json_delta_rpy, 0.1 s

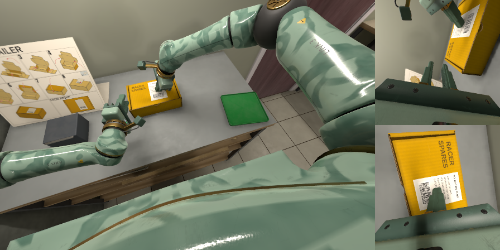R 596 -16 85, 27 34 -90, 96 1 29, 0. L 513 118 148, 97 -18 -18, -18 1 -98, 22. Base. Camera 138 -19 546, 45 -14 -88, -30 -96 0

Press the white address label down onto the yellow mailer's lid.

{"right": {"position": {"x": -7.4, "y": 0.1, "z": 3.0}}}
